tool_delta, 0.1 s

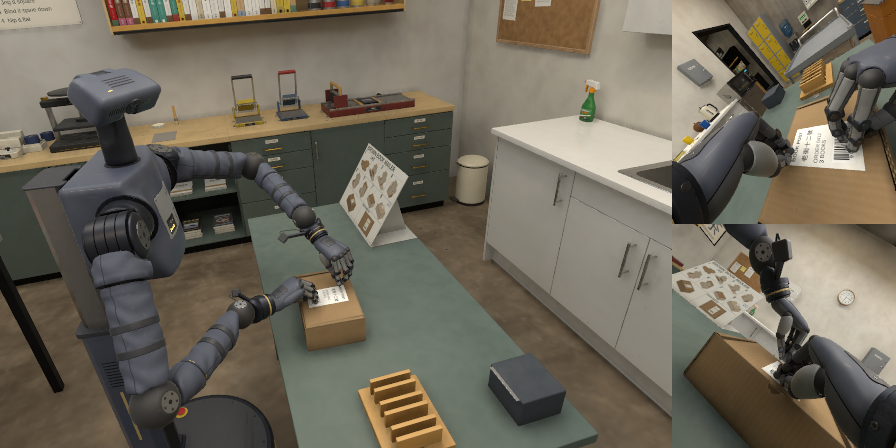R -125 775 1016, 59 69 42, 55 -72 41, 0, tips 12 50 121, 22 50 126, 3 54 127, -13 49 122, -28 49 109. L -38 757 1061, 23 94 -26, -62 34 71, 0, tips 13 -44 123, 22 -51 126, 3 -51 126, -13 -51 121, -27 -53 109. Base. Camera 1664, -3 47 88, 100 6 0

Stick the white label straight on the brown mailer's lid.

R500495505502500500501t504498501i499493498m501494497r501499500l500500500 L498500497500500500500t502501500i500502499m501502498 B500500500
